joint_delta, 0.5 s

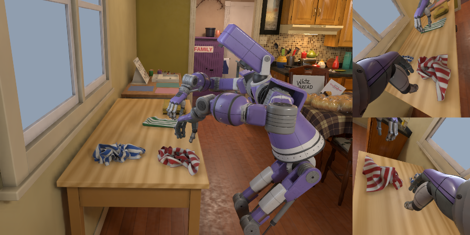R joints 95 61 -60 120 80 -60 6, 490 -135 972, 6 8 -99, 64 76 10, 36, tips 15 21 125, 21 72 126, 4 73 125, -13 74 121. L joints 137 78 -107 126 96 -45 -4, 451 195 982, 7 -8 -99, -64 76 -11, 37, tips 15 -21 124, 21 -73 125, 4 -73 125, -13 -73 122. Torso joints 390. Base. Camera 516 1392 1450, -1 -95 -30, -100 1 2

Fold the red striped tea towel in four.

R500499500500499499501499t500500500i500500500m500500500r500500500 L500500500499501500498501t500500500i500501500m500500500r500501500 B499507500
